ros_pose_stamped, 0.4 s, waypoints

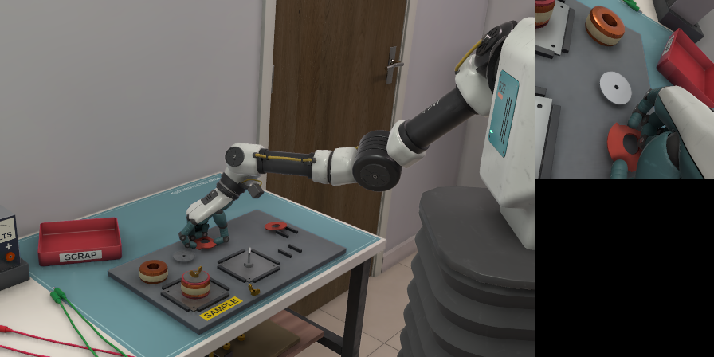R 551 -405 12, 0 0 -100, 91 42 0, 24, tips 16 20 106, 17 74 107, 6 44 69, -10 40 61, -21 40 55. Base. Camera 370 887 719, 3 -93 -38, -100 -5 5
pose: {position: {x: 0.5512, y: -0.4051, z: 0.0123}, orientation: {x: 0.537, y: 0.844, z: 0.001, w: 0.000}}
gripper: {position: 0.0239}
thumb: {thumb_x: 0.0163, thumb_y: 0.0199, thumb_z: 0.1065}
index: {index_x: 0.0167, index_y: 0.0741, index_z: 0.1074}
middle: {middle_x: 0.0061, middle_y: 0.0435, middle_z: 0.0685}
ring: {ring_x: -0.0096, ring_y: 0.0405, ring_z: 0.0606}
little: {little_x: -0.0213, little_y: 0.0398, little_z: 0.0546}
base: {forward: 0.0000, left: 0.0000, turn_left: 0.000}

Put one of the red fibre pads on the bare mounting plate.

pose: {position: {x: 0.5500, y: -0.4050, z: 0.0307}, orientation: {x: 0.537, y: 0.844, z: 0.001, w: 0.000}}
gripper: {position: 0.0232}
thumb: {thumb_x: 0.0162, thumb_y: 0.0205, thumb_z: 0.1066}
index: {index_x: 0.0169, index_y: 0.0729, index_z: 0.1072}
middle: {middle_x: 0.0061, middle_y: 0.0435, middle_z: 0.0696}
ring: {ring_x: -0.0096, ring_y: 0.0407, ring_z: 0.0613}
little: {little_x: -0.0214, little_y: 0.0400, little_z: 0.0554}
base: {forward: 0.0000, left: -0.0001, turn_left: 0.000}
